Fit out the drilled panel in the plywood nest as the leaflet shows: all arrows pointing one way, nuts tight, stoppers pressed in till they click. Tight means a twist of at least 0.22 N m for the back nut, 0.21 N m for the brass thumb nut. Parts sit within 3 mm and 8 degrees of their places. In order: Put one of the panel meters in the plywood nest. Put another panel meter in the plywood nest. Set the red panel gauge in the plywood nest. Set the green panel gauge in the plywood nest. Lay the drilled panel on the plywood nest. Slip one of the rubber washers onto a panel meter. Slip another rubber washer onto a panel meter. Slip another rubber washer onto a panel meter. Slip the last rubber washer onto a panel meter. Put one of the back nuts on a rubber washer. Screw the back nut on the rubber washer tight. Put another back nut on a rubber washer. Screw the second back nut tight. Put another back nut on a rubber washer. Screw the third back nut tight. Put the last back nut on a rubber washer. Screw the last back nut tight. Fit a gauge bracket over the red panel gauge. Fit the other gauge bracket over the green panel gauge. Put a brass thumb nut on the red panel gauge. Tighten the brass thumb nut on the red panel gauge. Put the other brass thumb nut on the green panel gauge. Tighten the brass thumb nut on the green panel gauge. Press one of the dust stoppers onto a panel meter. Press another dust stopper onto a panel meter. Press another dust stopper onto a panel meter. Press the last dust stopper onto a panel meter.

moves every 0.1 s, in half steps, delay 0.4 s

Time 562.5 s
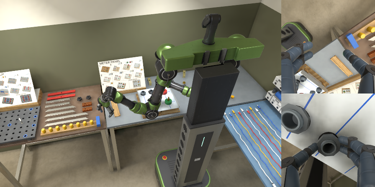C542 R530835577501600502553498585040t500472644i512529646m488529646e617784555 L432790515500600500413500550064t500541645i512460646m488460646e515787516

hold
R501500498502546501500
R503500499503592499500
R503502499502632501500
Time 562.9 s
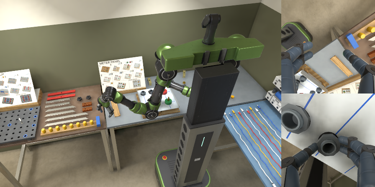C542 R530835577501600502553498585040t500472644i512529646m488529646e617785555 L432790515500600500413500550064t500541645i512460646m488460646e515787516

R503500499501638503500
R503500499500604504500
R501500498501560503500
hold
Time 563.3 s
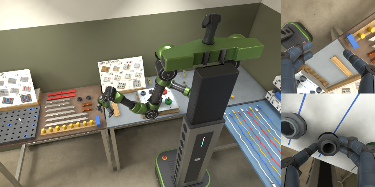C542 R530835577503600502574496567040t500471644i512529646m488529646e620785554 L432790514500600500413500550064t500541645i512460646m488460646e515787516

hold
hold
R502500497500502500500
hold
